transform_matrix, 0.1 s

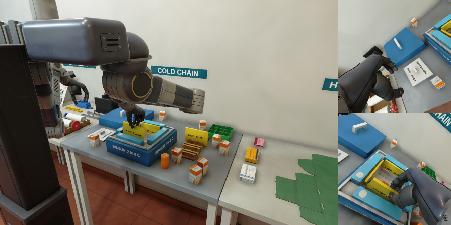R 405 46 166, 2 11 -99, 100 0 2, 3, tips 15 38 123, 23 56 125, 6 56 124, -10 42 56, -22 42 51. L 383 390 252, 0 0 -100, -100 0 0, 48, tips 15 -15 124, 23 -78 125, 6 -78 125, -10 -40 66, -21 -39 60. Base. Camera -312 -538 589, 82 44 -36, 47 -88 0
right matrix: 0.001 1.000 0.022 0.405 0.994 -0.004 0.110 0.046 0.110 0.022 -0.994 0.166; gripper: 0.003; thumb: 0.015 0.038 0.123; index: 0.023 0.056 0.125; middle: 0.006 0.056 0.124; ring: -0.010 0.042 0.056; little: -0.022 0.042 0.051
left matrix: 0.001 -1.000 0.001 0.383 -1.000 -0.001 -0.005 0.390 0.005 -0.001 -1.000 0.252; gripper: 0.048; thumb: 0.015 -0.015 0.124; index: 0.023 -0.078 0.125; middle: 0.006 -0.078 0.125; ring: -0.010 -0.040 0.066; little: -0.021 -0.039 0.060
base: 0.000 0.000 0.000

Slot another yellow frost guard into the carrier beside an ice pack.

right matrix: 0.002 1.000 0.019 0.406 0.995 -0.003 0.097 0.044 0.097 0.019 -0.995 0.162; gripper: 0.000; thumb: 0.017 0.052 0.117; index: 0.022 0.048 0.122; middle: 0.005 0.048 0.120; ring: -0.011 0.042 0.057
left matrix: 0.001 -1.000 0.001 0.383 -1.000 -0.001 -0.004 0.390 0.004 -0.001 -1.000 0.252; thumb: 0.015 -0.014 0.124; index: 0.023 -0.079 0.125; middle: 0.007 -0.078 0.125; ring: -0.010 -0.040 0.067; little: -0.021 -0.039 0.059
